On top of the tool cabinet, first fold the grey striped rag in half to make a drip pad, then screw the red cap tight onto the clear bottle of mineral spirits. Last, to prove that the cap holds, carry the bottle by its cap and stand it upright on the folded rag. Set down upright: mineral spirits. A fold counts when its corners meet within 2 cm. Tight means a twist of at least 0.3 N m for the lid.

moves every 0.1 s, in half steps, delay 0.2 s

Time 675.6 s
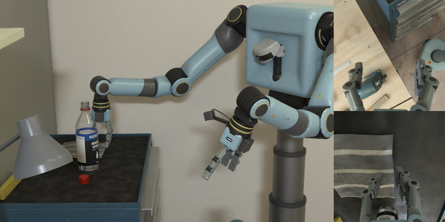C516 R435678756497600500600503493030e509624788 L532645604461590517555509583104e609623644

R500512500
hold
hold
R500504500
R500506500
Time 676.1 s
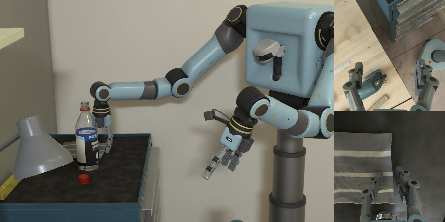C516 R436682756498600501600502493030e510624787 L532645604461590517555509583104e609623644

hold
hold
R498508501500500500493
R496508501500500500486
R491508502
R489508501500502500485
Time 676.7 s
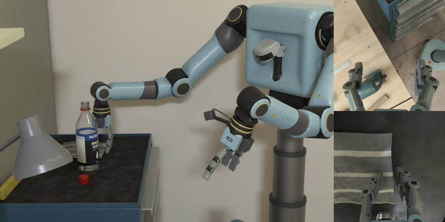C516 R435682756498600500600502493030e510624787 L532645604461590517555509583104e609623644

R493506502
R491506502500500500494
R491504502
R491502502
hold
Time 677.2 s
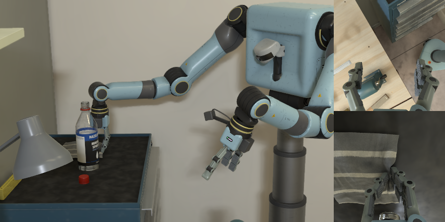C516 R433682756497600500600503493004e508622786 L532645604461590517555509583104e609623644

R498500501
R513492499501500504500
R529482499502500509500
R549478496501500513500
R563480496499500512500
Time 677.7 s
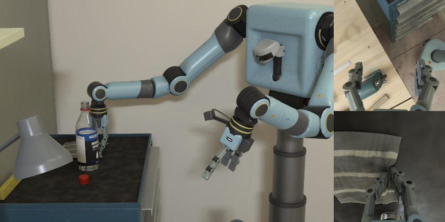C516 R432682756496600501600504493003e508622786 L532645604461590517555508583104e609623644

R571484496499500510500
R563482498500500506500
R521474499500500498500
R475466502499500489500
R452464502498500485500
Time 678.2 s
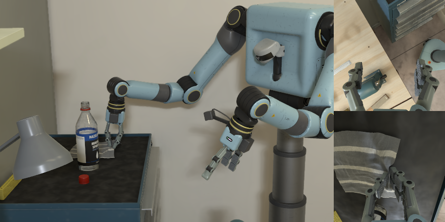C516 R447677755486599501599514493003e521634796 L532645604461590517555508583104e609623644

R458470504499500487500
R479480503
hold
hold
R500500500
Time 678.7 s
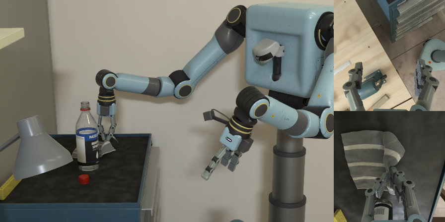C516 R439670756495600500600505493003e512626792 L532645604461590517555508583104e609623644

hold
R489498501
R474494504499502504500
R455494505500502506500
R438496507502502509500
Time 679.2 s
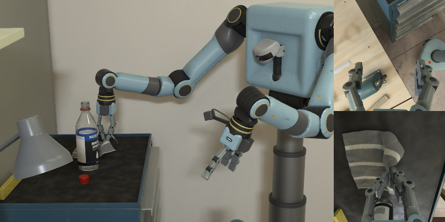C516 R439670756495600501600505493003e512626792 L532645604461590517555509583104e609623644

R433504505501502511500
R434514506501502513500
R445526506501500511500
R453532505500500508500
R464534503500500506500
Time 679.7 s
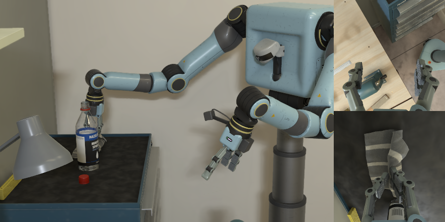C516 R425671757488599501599512491003e505618786 L532645604461590517555509583104e609623644

R473532501
R479524501501500504512
R481510501
R483498502500500502523
R483492502
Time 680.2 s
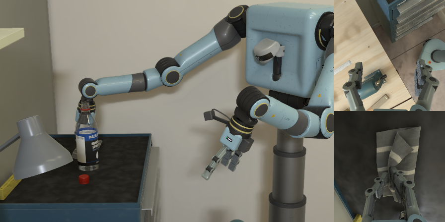C516 R416679758484599502598516491006e500610780 L532645604461590517555509583104e609623644

R489482501500500502514
R497466503
R505450514498500501515
R511440530493500502500
R517444539491500504514
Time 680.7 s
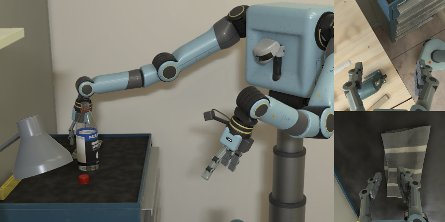C516 R412676758482598502598518491037e498607779 L532645604461590517555508583104e609623644

R517456537493498504500
R512472524
R506488510
R502498500498500500500
hold
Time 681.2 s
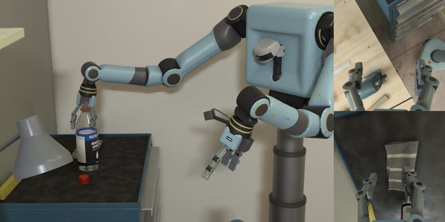C516 R415664766479598497597520491057e502615793 L532645605461590517555509583104e609623644

hold
R501498502
hold
R504490491498504500500
R510474476495512503500
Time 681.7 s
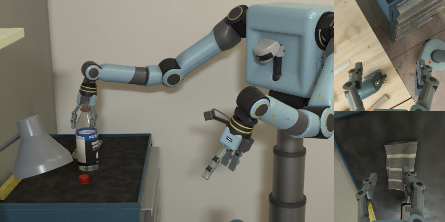C516 R415664766479598496598520491057e502615793 L532645604461590517555509583104e609623644

R519454457491520504500
R529440443486526505500
R535430435482530506503
R542426432480532507503
R546426435478532507500
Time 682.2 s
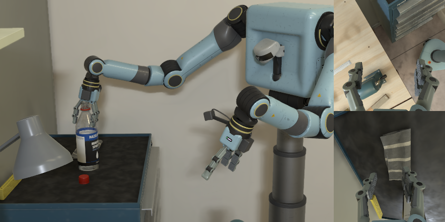C516 R419656759476597493595521478057e504617793 L532645604461590517555508583104e609623644

R549424436478530507500
R551428439476528504500
R550430443476528506500
R545434445474528506500
R539436446471528507500
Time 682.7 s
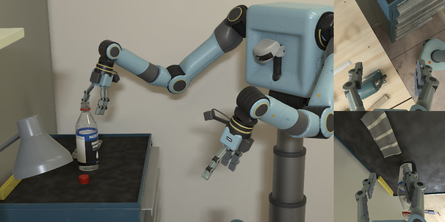C516 R430637742467593483584520449060e507621791 L532645604461590517555508583104e609623644

R530442448471526507503
R522450448473526508500
R511458449473526508503
R502466451475526510500
R493474455477526511500
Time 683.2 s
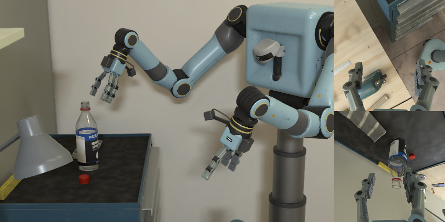C516 R439622729455585471568511427063e510624784 L532645604461590517555509583104e609623644

R486484457479528509500
R488490468486522507500
R494496484493512504500
hold
hold
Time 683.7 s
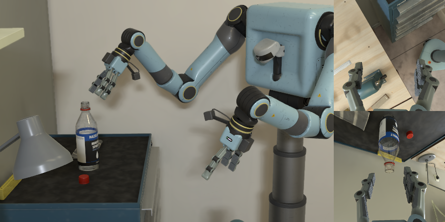C516 R437616718443575468549500413063e515626774 L532645604461590517555509583104e609623644

hold
R491508496
R482518491
R472528489
R470532488500500500493
